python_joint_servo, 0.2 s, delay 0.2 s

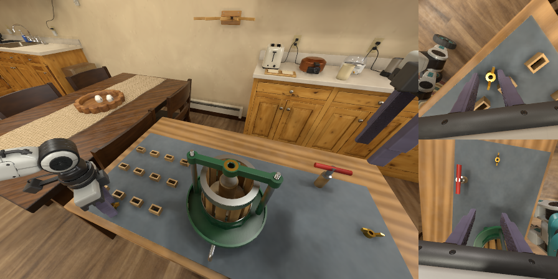R joints 126 65 -97 107 -67 110 -27, 381 -330 314, 0 0 -100, -95 31 0, 56. L joints 102 74 -122 119 83 -71 -6, 364 344 29, 0 0 -100, 79 61 0, 42. Torso joints 371. Base. Head 2 41. Camera 154 3 528, 75 2 -66, 3 -100 0
right.servo_j([2.206, 1.139, -1.688, 1.869, -1.171, 1.925, -0.473])
right.gripper.move(0.056)
left.servo_j([1.786, 1.283, -2.123, 2.083, 1.453, -1.242, -0.109])
left.gripper.move(0.042)
torso.move(0.371)
base.move(0.000, 0.000, 0.000)
head.move(0.030, 0.720)

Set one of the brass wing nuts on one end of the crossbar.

right.servo_j([2.204, 1.140, -1.689, 1.870, -1.172, 1.924, -0.473])
left.servo_j([1.765, 1.283, -2.118, 2.081, 1.440, -1.231, -0.106])
left.gripper.move(0.002)
